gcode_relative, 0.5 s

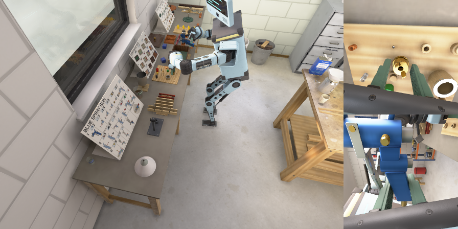R 360 -53 1046, -7 99 -8, 25 -6 -97, 28. L 500 141 833, -1 0 -100, 24 97 0, 39. Base. Camera 255 1608 2079, 10 -60 -79, -98 -18 1

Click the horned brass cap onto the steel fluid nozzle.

T1 G91 G1 X0.0 Y0.0 Z0.0 A0.0 B0.0 C0.0 S0.2
T2 G91 G1 X0.2 Y0.0 Z-1.2 A0.0 B0.0 C0.0 S2.6
